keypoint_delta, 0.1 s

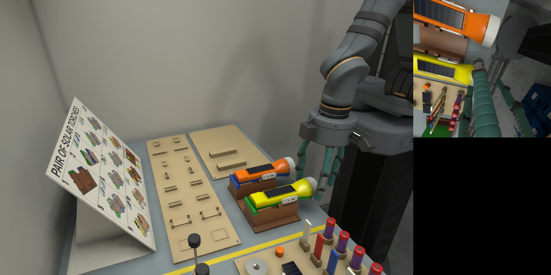R 259 457 557, -6 100 -2, 23 3 97, 75. Base. Camera 1324, -3 48 88, 100 6 0

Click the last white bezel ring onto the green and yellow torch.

R500496500500500500500500500
